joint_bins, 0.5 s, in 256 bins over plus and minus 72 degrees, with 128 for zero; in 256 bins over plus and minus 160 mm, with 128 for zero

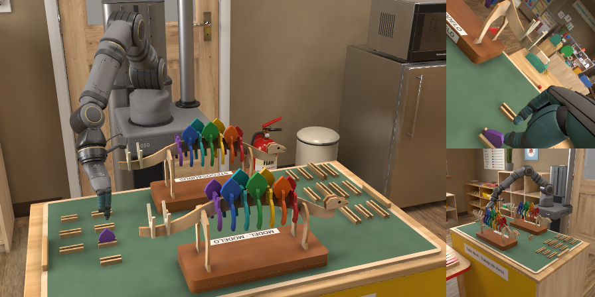R joints 24 43 -5 85 48 26 -65, 578 -205 96, -1 1 -100, 100 -1 -1, 7, tips 13 25 105, 13 53 106, 5 37 62. Torso joints 498. Base. Camera 1560 -263 653, -87 30 -39, 32 95 0

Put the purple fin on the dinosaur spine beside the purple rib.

130 131 131 127 129 126 125 21 128 128 128 128 128 128 128 128 128 128 128 128 128
